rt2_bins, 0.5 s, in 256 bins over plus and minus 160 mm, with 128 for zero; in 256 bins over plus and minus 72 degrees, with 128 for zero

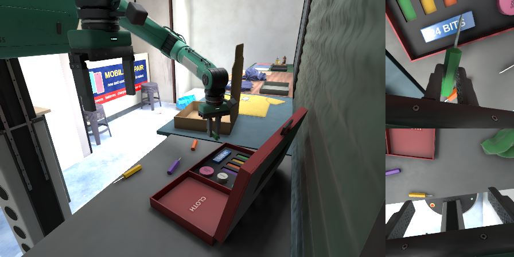R 419 -67 336, 0 0 -100, 0 -100 0, 110. L 525 326 100, 0 1 -100, -72 -70 0, 20. Base. Camera 723 -402 448, -33 85 -40, 93 36 -1

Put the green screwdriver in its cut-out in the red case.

0 128 128 128 128 128 128 0 215 132 117 128 128 171 228 128 128 128
